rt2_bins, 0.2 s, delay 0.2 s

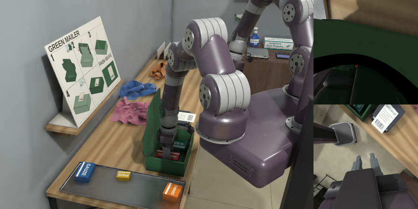R 444 -245 245, 0 26 -97, 100 0 0, 28. L 404 98 32, -2 1 -100, 66 -75 -2, 50. Base. Camera -405 717 841, 72 -50 -49, -57 -82 0

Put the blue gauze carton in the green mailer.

0 128 128 128 128 128 128 180 128 128 128 128 128 128 80 128 128 128
